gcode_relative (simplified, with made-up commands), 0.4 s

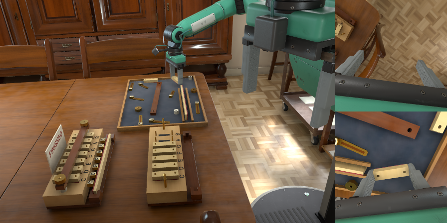R 461 -536 44, 0 0 -100, 26 -97 0, 68. L 483 398 388, 0 0 -100, -33 94 0, 110. Base. Camera 685 733 576, -12 -87 -48, -98 17 -6

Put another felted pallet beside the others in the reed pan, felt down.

T1 G91 G1 X22.1 Y80.7 Z26.6 A0.0 B-0.1 C10.5 S57.4
T2 G91 G1 X0.4 Y0.2 Z-0.2
